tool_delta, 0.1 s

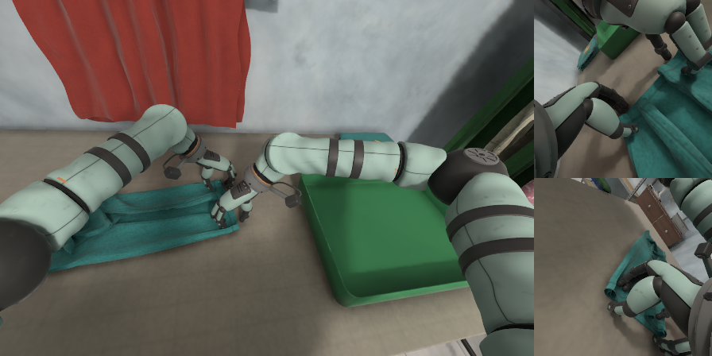R -22 425 276, -1 100 0, -94 0 -33, 30, tips 12 18 104, 17 61 105, 4 61 105. L -71 426 382, 0 100 0, -94 0 -33, 31, tips 12 -18 105, 18 -61 105, 3 -61 105. Base. Head -21 24. Camera 1161, 9 70 70, 99 -13 0

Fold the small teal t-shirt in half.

R500500504500500500501t500500500i501500500m500500501 L500500502500500500501t501501500i500500500m500500500 B500500500
